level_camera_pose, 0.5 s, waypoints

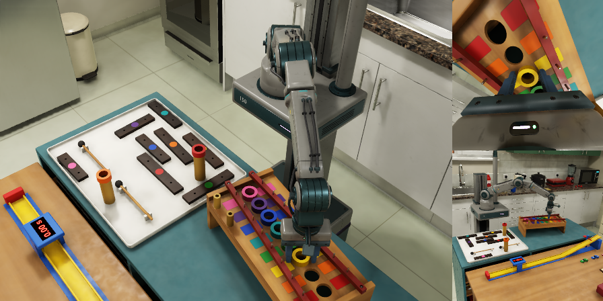R 179 1042 734, -1 100 0, -100 -1 1, 50. Base. Camera 1181, 0 68 73, 100 0 0
R545760434499600500400499501050 B500500500

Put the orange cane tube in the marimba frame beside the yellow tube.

R533744440499600498400499501050
